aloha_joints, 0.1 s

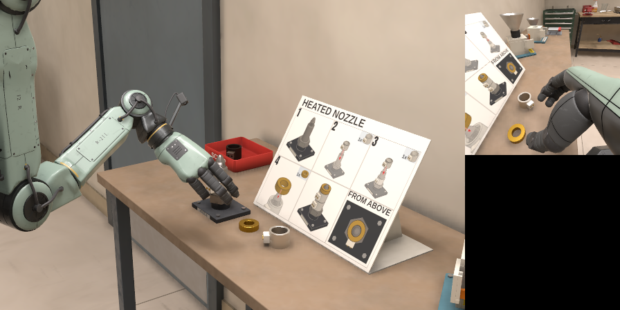R joints -7 -8 122 -49 -98 117, 483 -128 970, 56 -20 -80, -35 -94 -1, 64, tips 20 14 148, 31 97 150, 8 97 150, -13 48 79. Torso joints 735. Camera -535 -1095 1561, 69 63 -34, 67 -74 -1
[-0.127, -0.144, 2.130, -0.856, -1.706, 2.034, 0.55, 0.020, 0.014, 0.148, 0.031, 0.097, 0.150, 0.008, 0.097, 0.150, -0.013, 0.048, 0.079, 0.735]

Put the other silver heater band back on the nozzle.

[0.010, -0.137, 2.069, -0.845, -1.614, 2.036, 0.56, 0.020, 0.015, 0.149, 0.031, 0.098, 0.150, 0.008, 0.098, 0.150, -0.013, 0.048, 0.079, 0.735]
